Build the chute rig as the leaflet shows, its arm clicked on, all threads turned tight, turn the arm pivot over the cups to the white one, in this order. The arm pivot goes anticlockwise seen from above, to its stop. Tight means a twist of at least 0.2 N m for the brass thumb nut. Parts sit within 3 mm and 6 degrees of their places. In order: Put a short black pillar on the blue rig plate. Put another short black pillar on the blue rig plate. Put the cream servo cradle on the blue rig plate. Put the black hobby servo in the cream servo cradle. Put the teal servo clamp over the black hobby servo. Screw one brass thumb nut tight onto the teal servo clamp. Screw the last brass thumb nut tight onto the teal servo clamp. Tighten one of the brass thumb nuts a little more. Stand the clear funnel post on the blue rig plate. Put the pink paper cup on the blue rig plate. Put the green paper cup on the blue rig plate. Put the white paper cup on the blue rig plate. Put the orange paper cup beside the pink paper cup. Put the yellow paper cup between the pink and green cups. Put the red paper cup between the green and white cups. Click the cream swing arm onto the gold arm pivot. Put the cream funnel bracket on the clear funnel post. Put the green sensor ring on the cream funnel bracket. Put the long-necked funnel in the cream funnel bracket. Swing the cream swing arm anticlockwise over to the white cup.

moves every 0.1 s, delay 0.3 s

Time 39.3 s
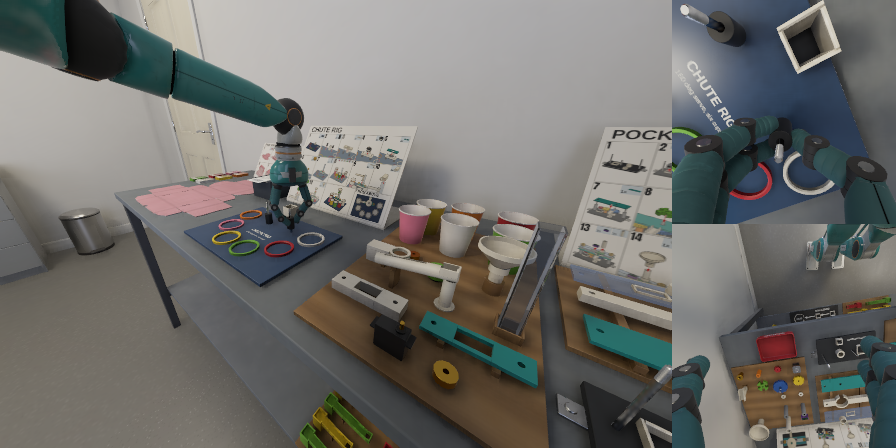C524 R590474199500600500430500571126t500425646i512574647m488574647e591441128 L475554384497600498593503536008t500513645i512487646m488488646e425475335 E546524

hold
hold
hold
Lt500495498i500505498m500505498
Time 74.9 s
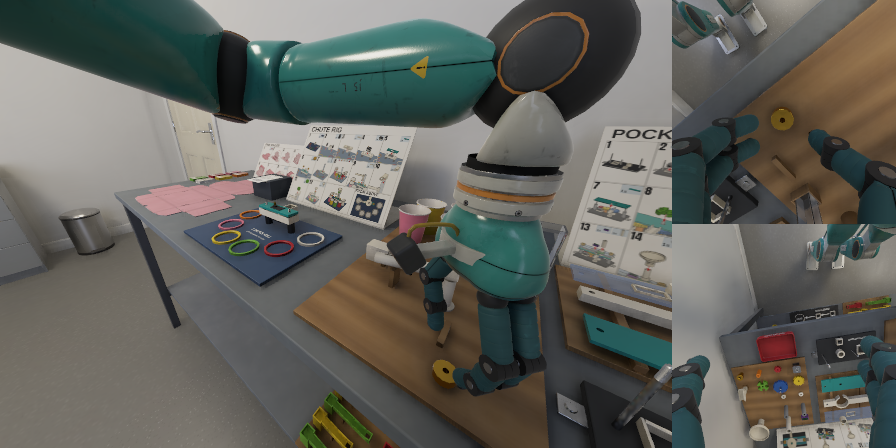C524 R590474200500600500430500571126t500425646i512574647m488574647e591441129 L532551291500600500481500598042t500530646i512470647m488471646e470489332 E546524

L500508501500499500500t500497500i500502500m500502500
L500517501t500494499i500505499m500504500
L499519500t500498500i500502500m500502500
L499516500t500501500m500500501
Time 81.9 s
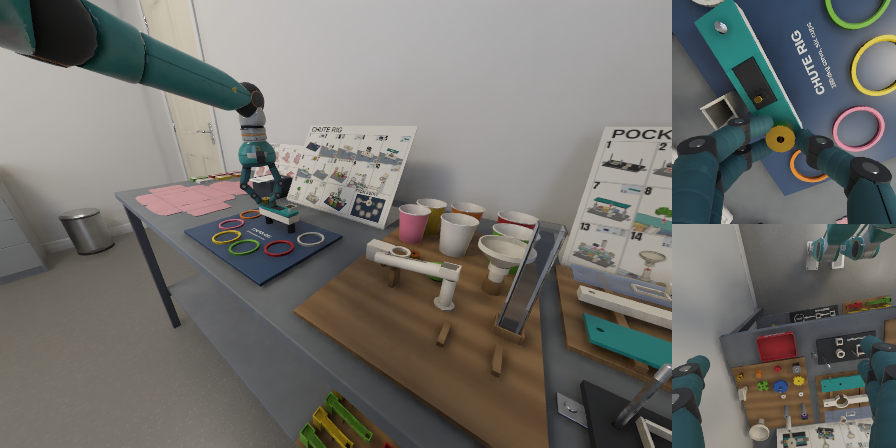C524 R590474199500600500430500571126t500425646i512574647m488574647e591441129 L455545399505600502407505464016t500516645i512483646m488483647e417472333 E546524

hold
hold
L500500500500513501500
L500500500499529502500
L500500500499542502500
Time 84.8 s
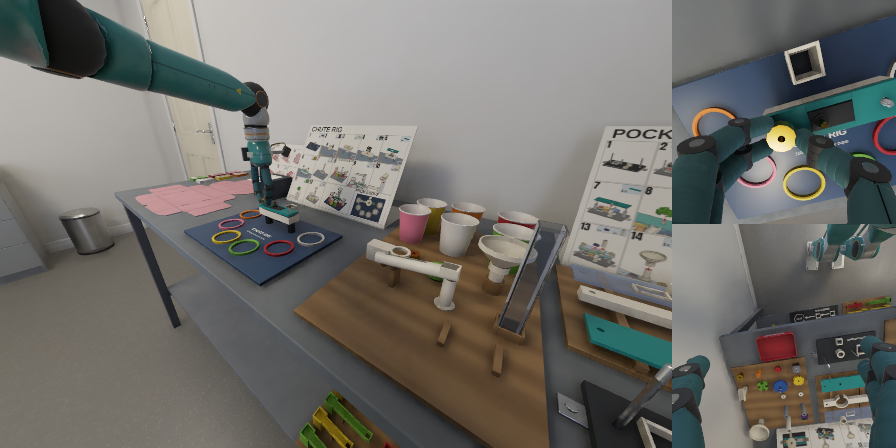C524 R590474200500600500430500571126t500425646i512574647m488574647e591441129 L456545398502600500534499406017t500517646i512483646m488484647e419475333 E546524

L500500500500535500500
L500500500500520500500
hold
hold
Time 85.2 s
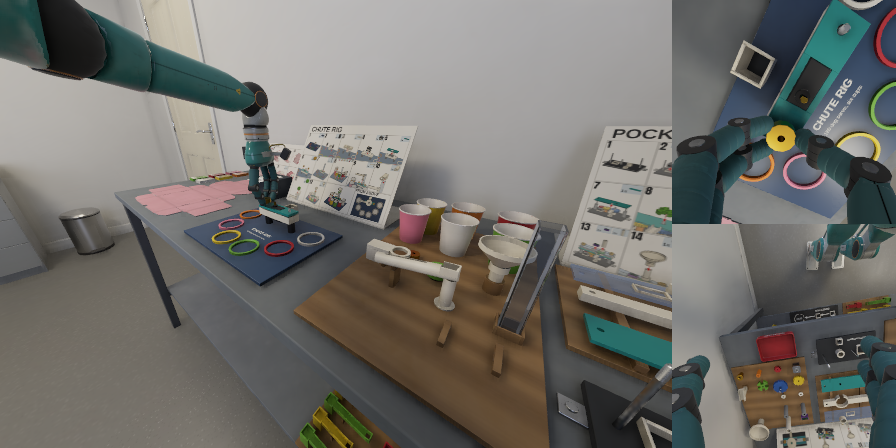C524 R590474200500600500430500571126t500425646i512574647m488574647e591441129 L455545398502600499467500406017t500517646i512483646m488484647e419475333 E546524

Lt500492497i500505499m500507497
Lt500497499i500502500m500502499
Lt500501500i500499500m500499500
Lt500502500i500498500m500498500
Lt500503500i500497500m500497500
Lt500504500i500496500m500496500
Lt500505500i500495500m500495500
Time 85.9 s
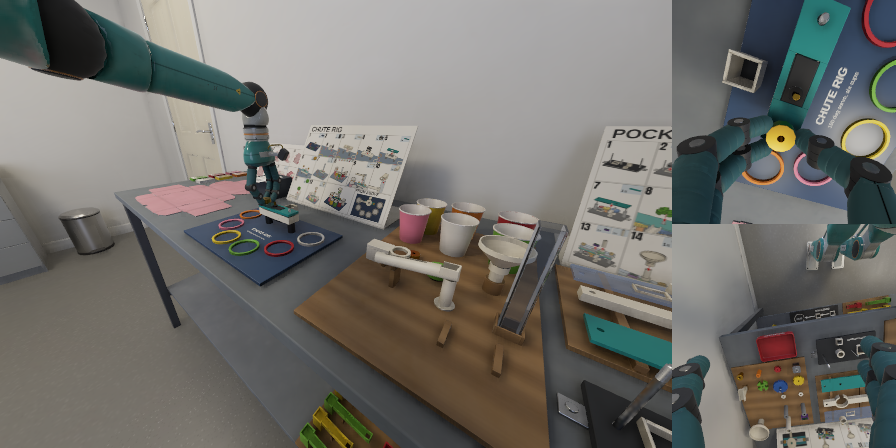C524 R590474200500600500430500571126t500425646i512574647m488574647e591441129 L455545398502600499462500408020t500519646i512482646m488482647e419475333 E546524

Li500498500m500497500
Lt500502500
hold
L500500500500498500500
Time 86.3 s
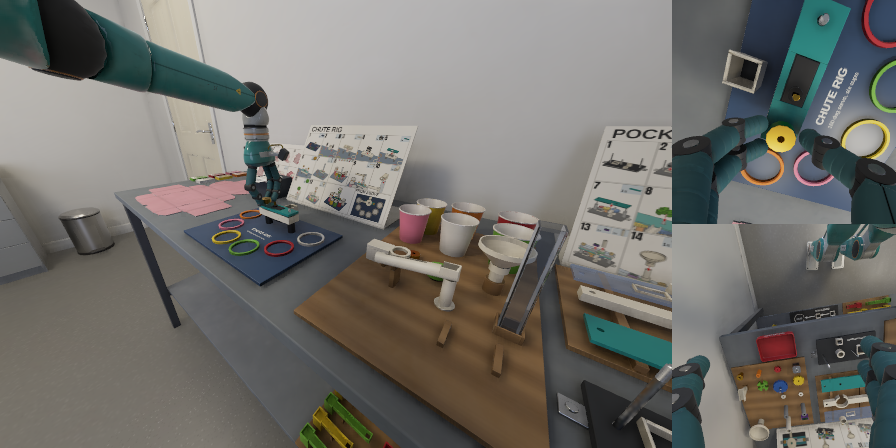C524 R590474200500600500430500571126t500425646i512574647m488574647e591441129 L455545398502600499462500408030t500524646i512477647m488477647e419475333 E546524

L500498500500487500500
L500496500500473500500
L501496500500459500500
L501498500500450500500
L501499500500446500500
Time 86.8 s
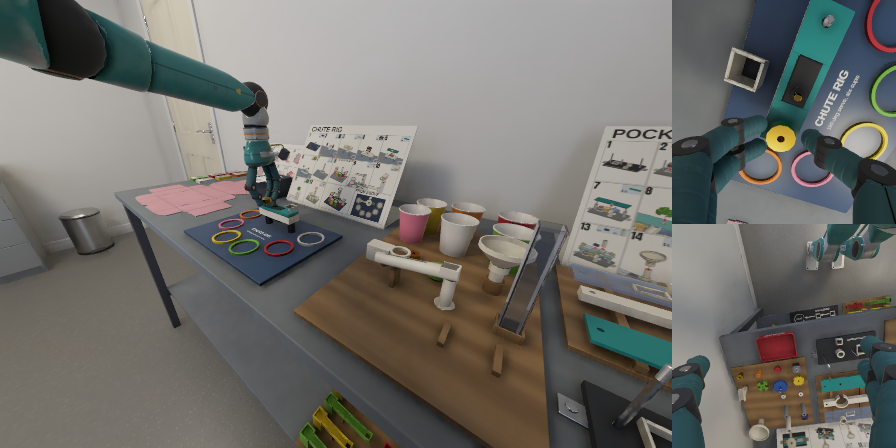C524 R590474200500600500430500571126t500425646i512574647m488574647e591441129 L455544398502600499475500403030t500524646i512478647m488477647e418474333 E546524

L501500500500445500500
L501500500500446500500
L501500501500446500500
L500500501500445500500
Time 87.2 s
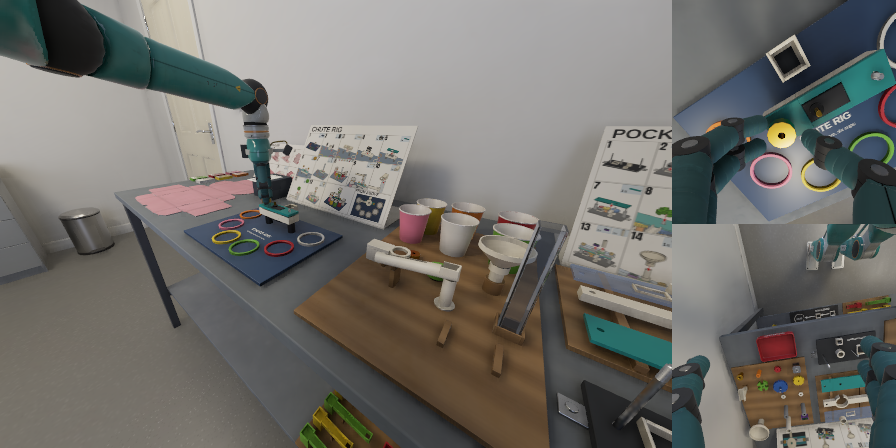C524 R590474200500600500430500571126t500425646i512574647m488574647e591441129 L456543398502600500549499413030t500524646i512478647m488477647e418474333 E546524

L500500501500445500500
L500500501500446500500e502496501
L500500501500446499500
L500500501500445499500
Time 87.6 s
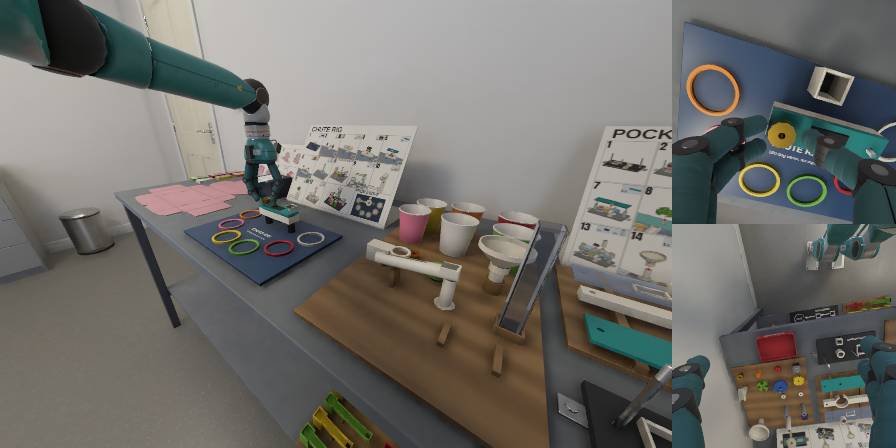C524 R590474200500600500430500571126t500425646i512574647m488574647e591441129 L456543398502600500597498477030t500524646i512478647m488477647e419474333 E546524

L499500500499446500500
L499500500499446500500
L500500501500445500500
L499500501500445500500
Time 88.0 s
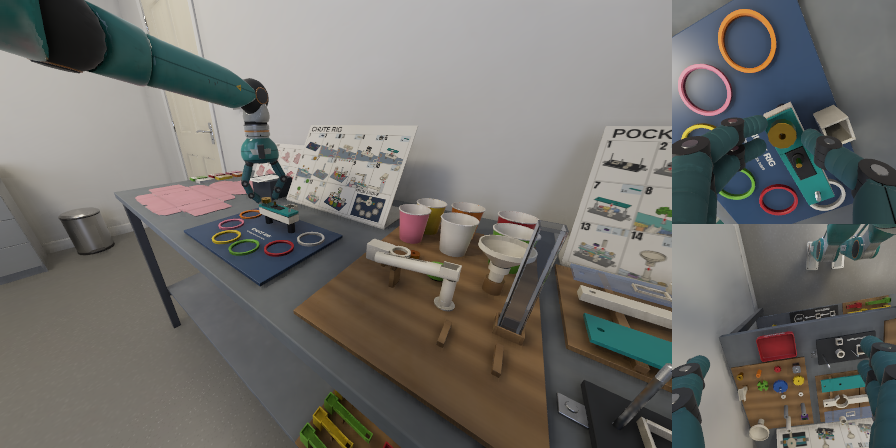C524 R590474199500600500430500571126t500425646i512574647m488574647e591441129 L456543399502600500582498557030t500524646i512478647m488477647e419473334 E546524

L499500500500446500500
L499500500500446500500
L499500500500446500500
L499500499500446500500
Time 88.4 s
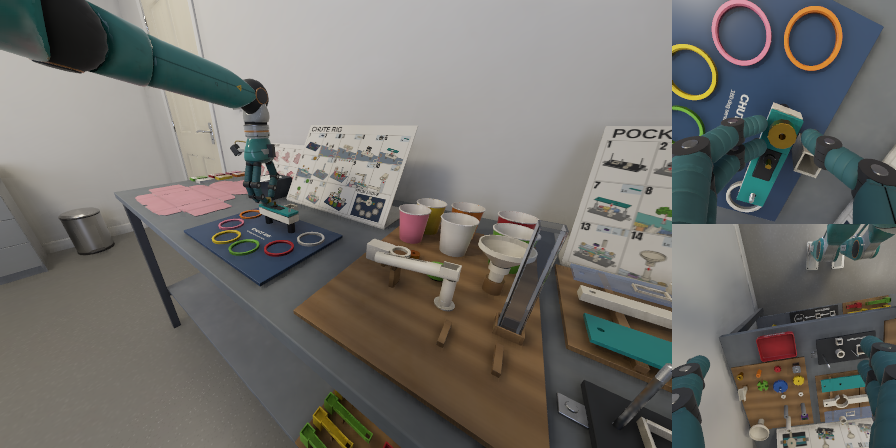C524 R590474200500600500430500571126t500425646i512574647m488574647e591441129 L455543399502600500513500599030t500524646i512478647m488477647e419473334 E546524

L500500499500445500500
L500500499499445500500
L500500499499446499500
L500500499500446499500
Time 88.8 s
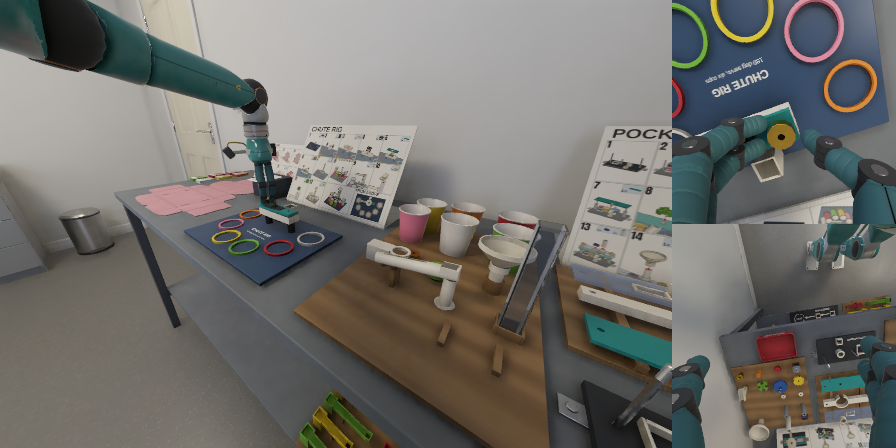C524 R590474200500600500430500571126t500425646i512574647m488574647e591441129 L455543399502600500436501577030t500524646i512478647m488477647e419472333 E546524

L499500499500445500500
L500501499500445500500
L500501500500447500500
L500502500500455500500
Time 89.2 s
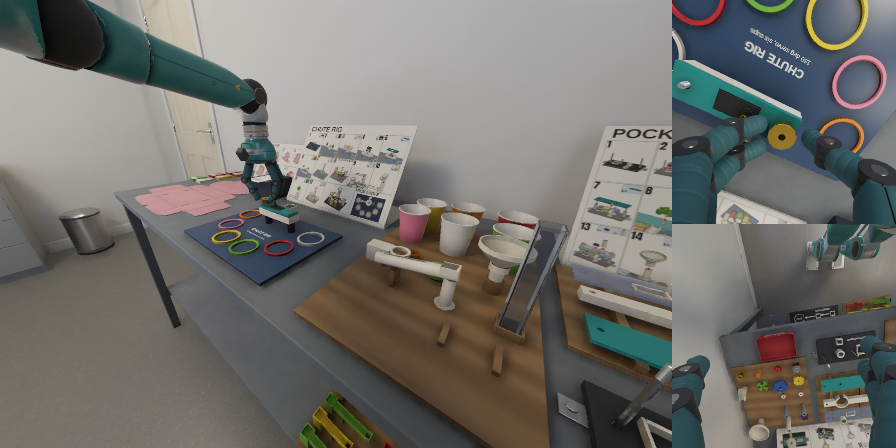C524 R590474200500600500430500571126t500425646i512574647m488574647e591441129 L455543398502600500400502504030t500524646i512478647m488477647e419472333 E546524

L500503500500465500500
L500502500500481500500
L500501500500494500500
hold
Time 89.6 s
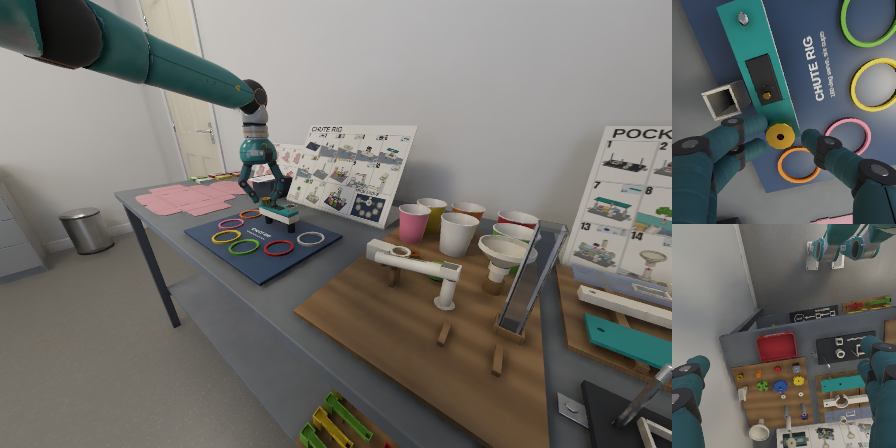C524 R590474200500600500430500571126t500425646i512574647m488574647e591441129 L455544398502600500423501436030t500524646i512478647m488477647e419472333 E546524

hold
Lt500494500i500505500m500505500
hold
Lt500494500i500505500m500505500
Lt500494500i500505500m500506500
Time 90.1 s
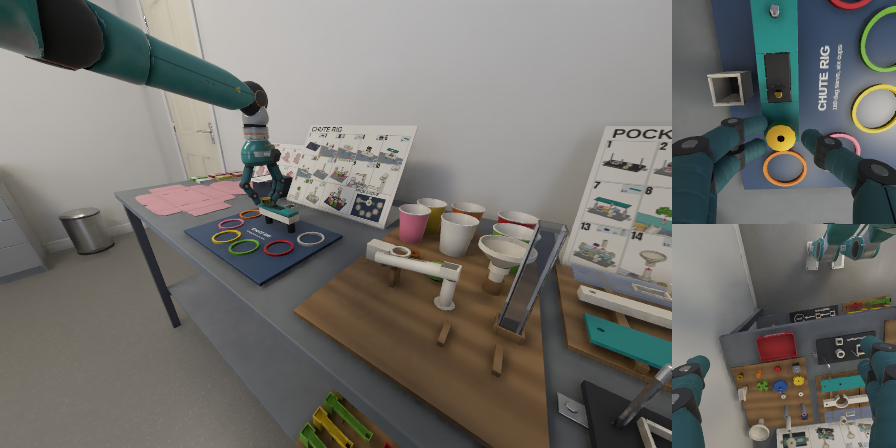C524 R590474200500600500430500571126t500425646i512574647m488574647e591441129 L455544398502600500430501428029t500524646i512478647m488477647e419472333 E546524

Lt500494500i500500499m500505500
Lt500499500m500503500
Lt500495498i500504499m500503499
L500500500t500492496i500508498m500506497
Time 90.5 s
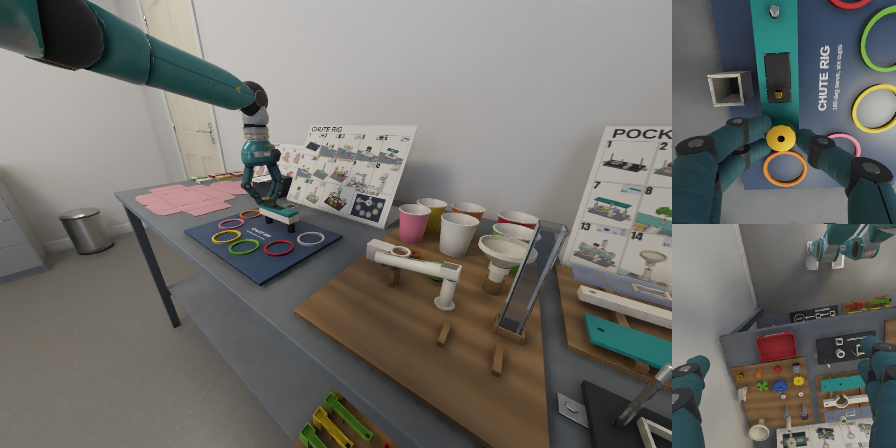C524 R590474200500600500430500571126t500425646i512574647m488574647e591441129 L455544398502600500430501428018t500517646i512482647m488483647e419472333 E546524

L500500500500507500500
L500500500500521500500t500491496i500508498m500507497
L500500500500535500500t500492497i500507498
L500499501500546500500
L500499501500552500500
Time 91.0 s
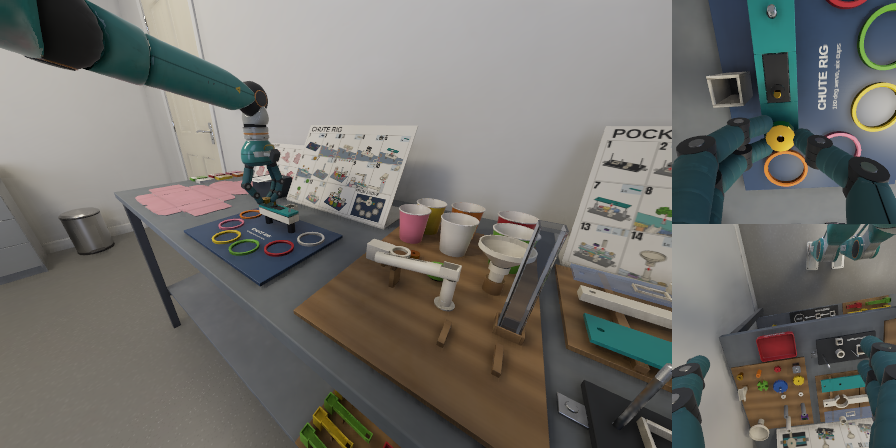C524 R590474200500600500430500571126t500425646i512574647m488574647e591441129 L455544398502600500424501435016t500516645i512483646m488483647e419472333 E546524

L501500500500554500500
L501500500500555500500t500491497i500507498m500507498
L501500500500555500500t500492497i500506498
L501500500500555500500t500491496i500507498
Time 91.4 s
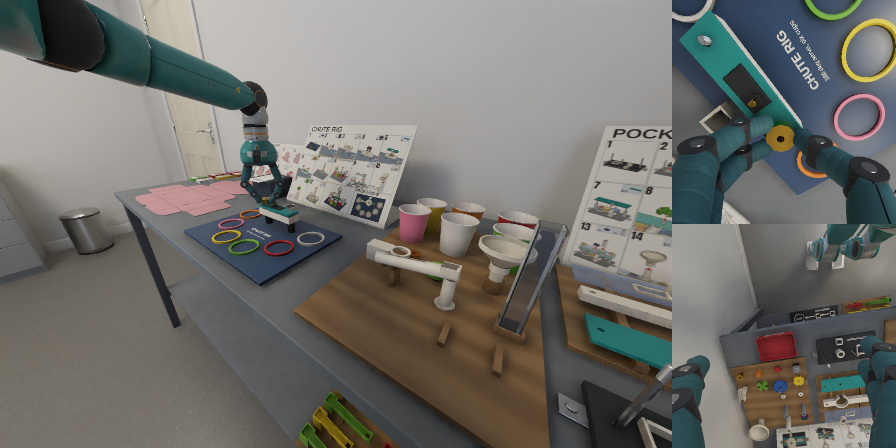C524 R590474200500600500430500571126t500425646i512574647m488574647e591441128 L455544399502600500400502500016t500516645i512483646m488483647e419473333 E546524

L501499500500555501500t500489496m500508498
L501499500500555501500t500488495i500508498m500508497
L501500500500555500500
L501500499500554500500
